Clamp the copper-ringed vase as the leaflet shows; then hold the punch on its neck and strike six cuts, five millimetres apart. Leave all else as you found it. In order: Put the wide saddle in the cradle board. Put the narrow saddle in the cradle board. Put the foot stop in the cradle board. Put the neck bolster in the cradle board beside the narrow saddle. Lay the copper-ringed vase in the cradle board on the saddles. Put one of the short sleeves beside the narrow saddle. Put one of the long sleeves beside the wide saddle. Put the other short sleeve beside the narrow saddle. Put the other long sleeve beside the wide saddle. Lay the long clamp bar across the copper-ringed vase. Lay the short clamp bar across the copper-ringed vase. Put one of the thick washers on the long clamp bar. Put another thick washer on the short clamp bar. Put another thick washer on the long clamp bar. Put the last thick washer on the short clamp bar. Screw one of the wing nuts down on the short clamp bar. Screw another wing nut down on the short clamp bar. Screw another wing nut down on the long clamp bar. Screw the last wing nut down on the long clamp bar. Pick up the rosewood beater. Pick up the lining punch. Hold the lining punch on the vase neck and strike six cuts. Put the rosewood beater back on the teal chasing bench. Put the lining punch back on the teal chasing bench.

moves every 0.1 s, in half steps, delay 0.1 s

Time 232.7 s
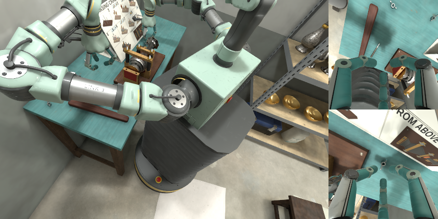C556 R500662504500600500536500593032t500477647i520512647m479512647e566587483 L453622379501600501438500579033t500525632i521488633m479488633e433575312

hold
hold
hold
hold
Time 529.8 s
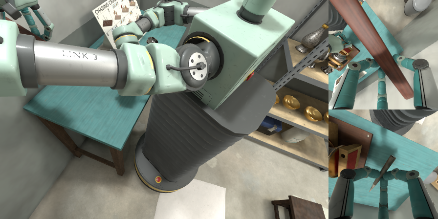C556 R481645383500600500451500413006t500483632i507505632m494505633e521586441 L424578351500600500447500415027t500533647i511489642m489489643e441534285

R551440616501506498500
R550440613501506498500
R550440613501508498500
R550440613501508498500
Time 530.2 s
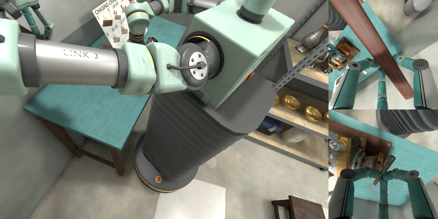C556 R489635402500600500448500415006t500483632i507505632m494505633e532578459 L424578352500600500447500415027t500533647i511489642m489489643e441534285

R552440614501508498500
R552438614500506500500
R555438610498506499500
R564432598491502494500
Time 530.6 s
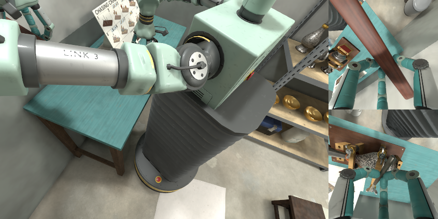C556 R498625422500600500444500417006t500483632i507505632m494505633e546571473 L424578351500600500447500415027t500533647i511489642m489489643e441535285

R576428579485496488500
R585430540476488481500
R586438505469482475500
R582448473467478470500
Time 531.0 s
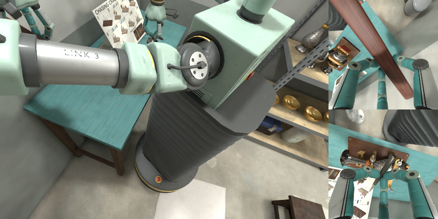C556 R509614436505600493445497416006t500483632i507505632m494505633e562563482 L424578352500600500447500415027t500533647i511489642m489489643e441535285

R576452457465476470500
R574454450467476468500
R572454449467476468500
R572452449465478470500
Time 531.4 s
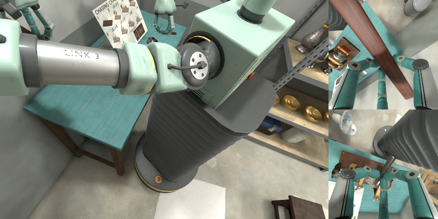C556 R523606429524594475455488411006t500483632i507505632m494505633e566561484 L424578351500600500447500415027t500533647i511489642m489489643e441535285

R569446451462478471500
R567438454460480472500
R564432457459482474500
R559426458457484476500
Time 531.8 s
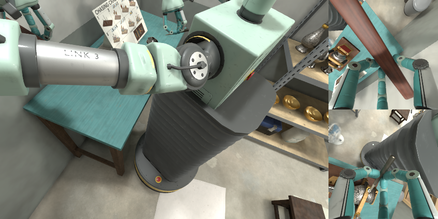C556 R535597421543582461464476410006t500483632i507505632m494505633e565563483 L424578351500600500447500415027t500533647i511489642m489489643e441535285

R557424460457484476500
R556422461457486476500e493536494
R554422461457486476500
R551420464457488476500
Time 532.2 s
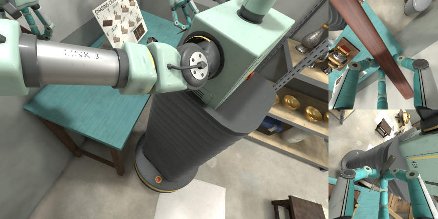C556 R544584413557563448468459415006t500483632i507505632m494505633e565567483 L424578351500600500447500415027t500533647i511489642m489489643e441535285

R547420465457488476500
R539418469454492477500
R534414474454494479500
R529412479452498479500
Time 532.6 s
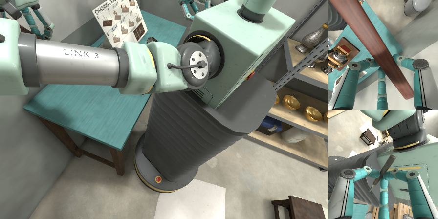C556 R552570407568540439467443425006t500483632i507505632m494505633e564573482 L424578351500600500447500415027t500533647i511489642m489489643e441534285

R524412482451498481500
R519414484452500479500
R516414486454502479500
R514416487454504479500
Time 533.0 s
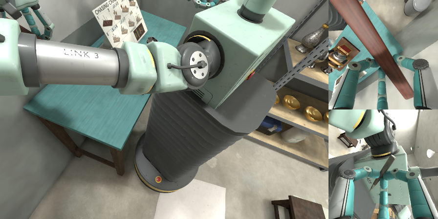C556 R556555404572514433460429442006t500483632i507505632m494505633e563578481 L424578351500600500447500415027t500533647i511489642m489489643e441534285

R511418489454504479500
R506422493454506479500
R501424498456510478500
R493428502456514478500
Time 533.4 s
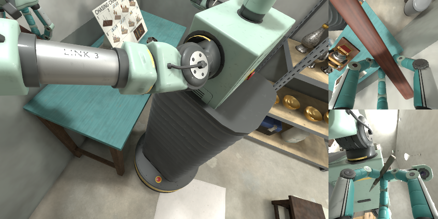C556 R557540402571487431450421463006t500483632i507505632m494505633e564581480 L424578351500600500447500415027t500533647i511489642m489489643e441534285

R488432507456516480500
R483434510456516480500
R480436511458516480500
R478438513458518478500 L504496499
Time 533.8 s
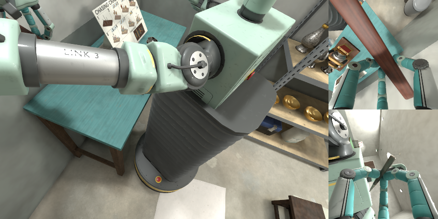C556 R554528403562462432439422488006t500483632i507505632m494505633e566584480 L424578351500600500447500415027t500533647i511489642m489489643e441534285

R478444513462518479500
R485462510473514484500e506528493
R495480505
R502492501495502496500
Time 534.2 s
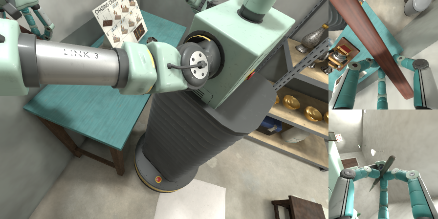C556 R550518405550441437430429511006t500483632i507505632m494505633e568588479 L424578351500600500447500415027t500533647i511489642m489489643e441535285

hold
R504498499
hold
hold
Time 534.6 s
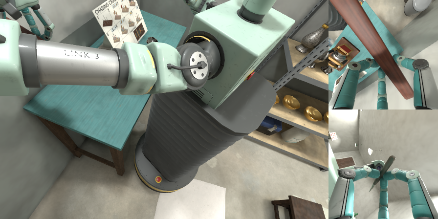C556 R549517405549439438429431513006t500483632i507505632m494505633e567590479 L424578351500600500447500415027t500533647i511489642m489489643e441535285

R506498500
R508498500
hold
hold
hold
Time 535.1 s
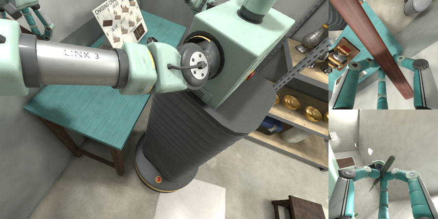C556 R550517405549439438429431513006t500483632i507505632m494505633e568590479 L424578351500600500447500415027t500533647i511489642m489489643e441535285

R492484508490508491500
R479472515480516482500
R466468524474524474500
R461474529473526470500
R458482532475528470500
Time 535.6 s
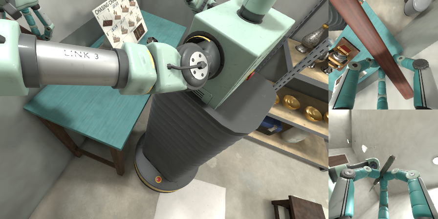C556 R546514407539430440425438524006t500483632i507505632m494505633e570592479 L424578351500600500447500415027t500533647i511489642m489489643e441535285

R456488533472530472500
R456490532471530476500
R456492532469532477500
R454492533470538481500
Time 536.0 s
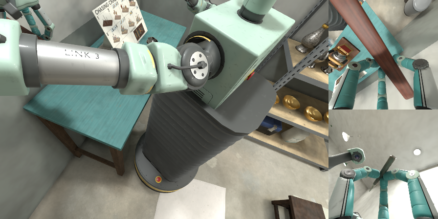C556 R538511413517416448422456545006t500483632i507505632m494505633e576598478 L424578351500600500447500415027t500533647i511489642m489489643e441535285

R453496537478542483500
R459502535496542484500
R469510531517538484500
R481512526529532479500
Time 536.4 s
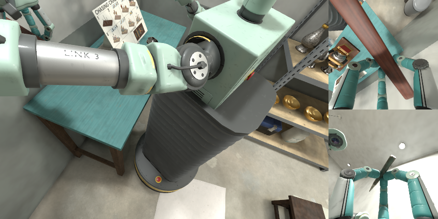C556 R528510419497409458431471567006t500483632i507505632m494505633e577605475 L424578351500600500447500415027t500533647i511489642m489489643e441535285

R487514523534526476500
R488514520531522471500
R487516517527520468500
R487516517520520464500
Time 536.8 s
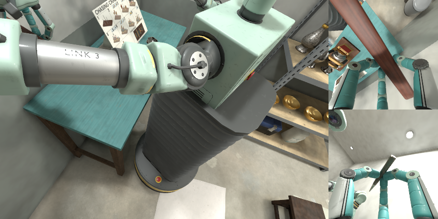C556 R524513423478419445439468572006t500483632i507505632m494505633e593594483 L424578352500600500447500415027t500533647i511489642m489489643e441535285

R485518517512522462500
R485520519503522459500
R482522520495522459500
R482522520485520465500
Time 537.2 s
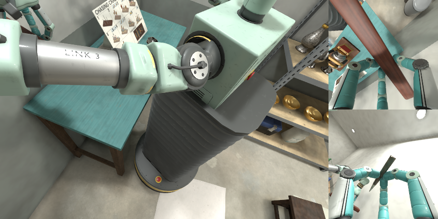C556 R520517426454432443442474577006t500483632i507505632m494505633e606585485 L424578351500600500447500415027t500533647i511489642m489489643e441535285

R481522516479518471500
R481522509475516479500e421666431
R480524511471516486500e382696393
R481524518464518494500e368688369
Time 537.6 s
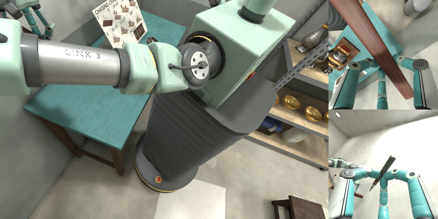C556 R516521429437437455447492585006t500483632i507505632m494505633e605599480 L425578352500600500447500415027t500533647i511489642m489489643e441535285

R480522521464520503500e384652365
R488514515474514505500e423592404
Re462542448
hold
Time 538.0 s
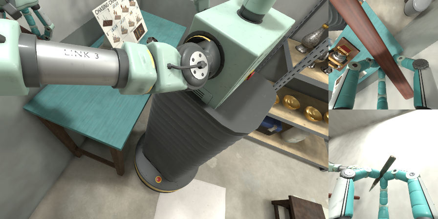C556 R512525433432431474456510589006t500483632i507505632m494505633e585626459 L424578351500600500447500415027t500533647i511489642m489489643e441535285

R506498502
hold
hold
hold
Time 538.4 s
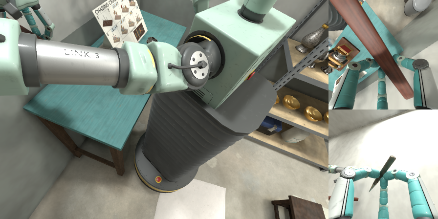C556 R512525433433430476457511589006t500483632i507505632m494505633e584628457 L424578352500600500447500415027t500533647i511489642m489489643e441534285

hold
R502496499
R502496499
hold
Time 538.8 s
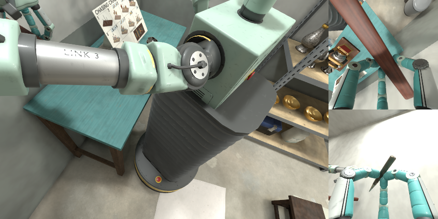C556 R512525433433430476457511589006t500483632i507505632m494505633e584628457 L424578351500600500447500415027t500533647i511489642m489489643e441535285

hold
R504496499
Re504494509
Re510490515
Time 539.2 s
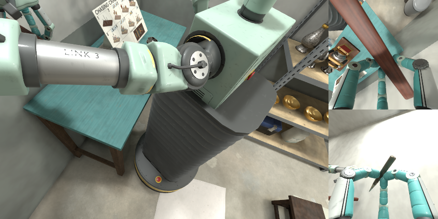C556 R512525433433430476457511589006t500483632i507505632m494505633e583628457 L424578351500600500447500415027t500533647i511489642m489489643e441534285

R502498501e517486521
R485506508e516484519
R460518518499500498500e512486518
R433540519499500504500
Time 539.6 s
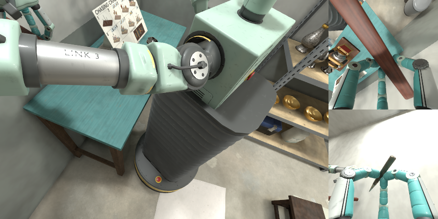C556 R510526434433430476456511589006t500483632i507505632m494505633e585626460 L424578351500600500447500415027t500533647i511489642m489489643e441535285

R417560517498502508500
R421582518493512511500
R434594521487524509500
R455598527483532502500
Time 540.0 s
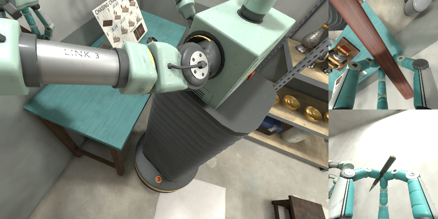C556 R497536437435427480459512590006t500483632i507505632m494505633e586626459 L424578352500600500447500415027t500533647i511489642m489489643e441535285

R470596533483538493500
R483592539483538485500
R489592541485538479500
R494592538487538474500
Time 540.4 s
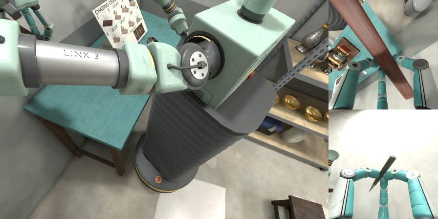C556 R491553443430429501479522595006t500483632i507505632m494505633e585640440 L424578351500600500447500415027t500533647i511489642m489489643e441535285

R496592536489536470500
R501592534492534469500
R503592534494532467500
R510592532495530465500
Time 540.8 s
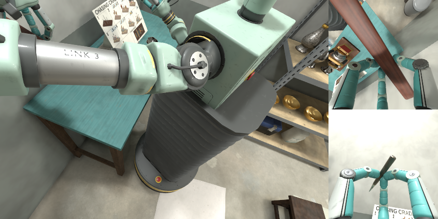C556 R489570450421442520504529596006t500483632i507505632m494505633e587648421 L424578351500600500447500415027t500533647i511489642m489489643e441535285

R514592531495530464500 L506496502
R519592528498528462500 L516498517499510502500
R520592526498526462500e524508444 L532500536499520502500
R524592525500524461500e529506460 L552504562499536502500
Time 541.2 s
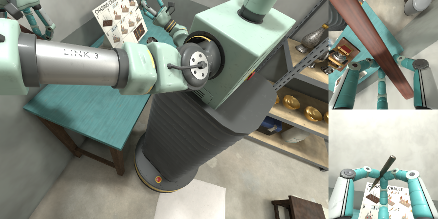C556 R491586455415460535526527593006t500483632i507505632m494505633e590651407 L425578352500600500445500416027t500533647i511489642m489489643e441534285

R529592524500524461500e530504465 L569506583498548501500
R535590524501522459500e534504468 L579510598498558501500
R537588523501522459500e532502467 L585510606498562501500
R540586519503520459500e531500469 L587512607499562502500
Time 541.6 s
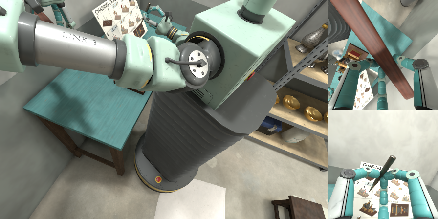C556 R495603460414480547543519588006t500483632i507505632m494505633e596651401 L436580366499600498424498435027t500533647i511489642m489489643e438531296

R543586516503518457500e529500469 L587512607499562502500
R542576514502516461500 L587512607501562504500
R538566512501512467500 L587512607501564502500
R527556507502508478500 L589510607501564502500e509482625
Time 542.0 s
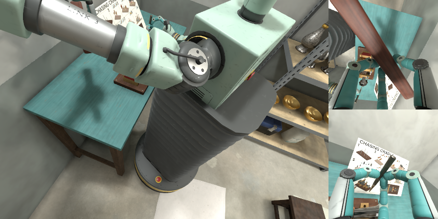C556 R502618463417499555555505583006t500483632i507505632m494505633e602651395 L450583384497600498406496466027t500533647i511489642m489489643e436528315

R515552504 L589510607499564502500
R508548500 L589512607501562504500
R504542501 L587512607501562504500
R504536499 L587512607501562502500
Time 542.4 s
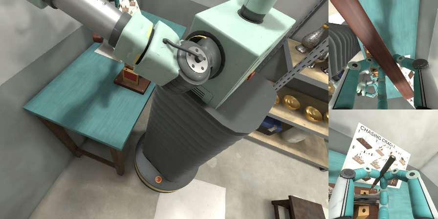C556 R504627464418505557558500582006t500483632i507505632m494505633e605651392 L464585403495600499400495503027t500533647i511489642m489489643e439525336

R502526499 L585512606501564502500
R502516499 L584512602501562502500
L579512596503558503500
L567508581504548501500
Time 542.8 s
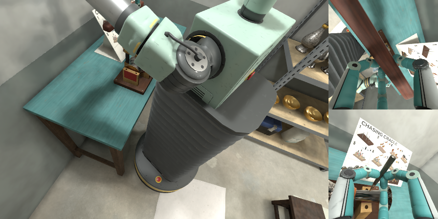C556 R504632464418505557558501582006t500483632i507505632m494505633e607651391 L478588421493600501408493539027t500533647i511489642m489489643e446524357

L553504562504538501500
L532500536502524501500
L517498515
hold
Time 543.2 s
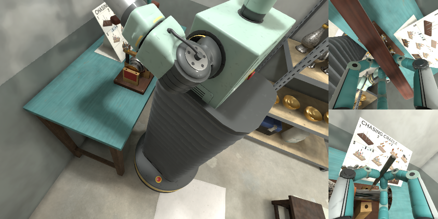C556 R505632464418505557558501582006t500483632i507505632m494505633e607651391 L487589431493600504419492557027t500533647i511489642m489489643e453525369

hold
hold
hold
hold
L501496498
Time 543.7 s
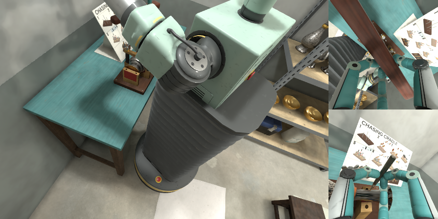C556 R505632464418505557558501582006t500483632i507505632m494505633e607651391 L487589432493600504419492558027t500533647i511489642m489489643e453525370

R498498499 L499496496
hold
L499496496
hold
hold
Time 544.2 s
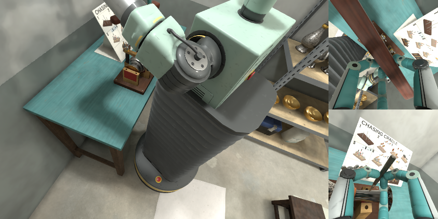C556 R504632464418505557557501582006t500483632i507505632m494505633e607651391 L486589431493600504419492558027t500533647i511489642m489489643e453525370

R502504494499500502500 L501512496
R500510492501498504500 L501528496502498499500
R500514492 L502540494
R500512494 L499538496
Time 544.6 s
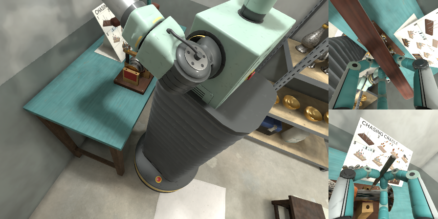C556 R504633464418504557557501582006t500483632i507505632m494505633e607651391 L486592431494600504418492557027t500533647i511489642m489489643e453526370

L501526496
R501502498
hold
hold
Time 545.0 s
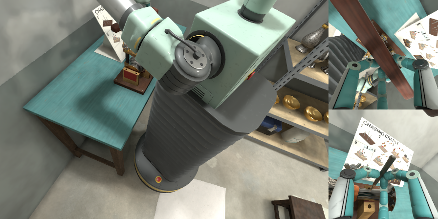C556 R504635463418503557557501582006t500483632i507505632m494505633e608650390 L486597431494600505418492557027t500533647i511489642m489489643e451530370

L498640499500498500500
L498736501
L501622502
L504392507
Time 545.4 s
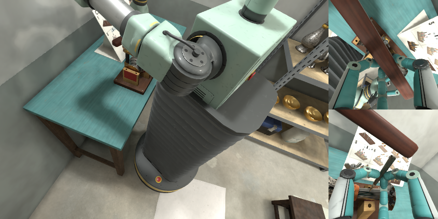C556 R504635463418503557557501582006t500483632i507505632m494505633e608650391 L486621431494600504418493556027t500533647i512489642m489489642e449541373

L509290506i502519496m497518497
R506496493 L514352495
R506488493
R501482498
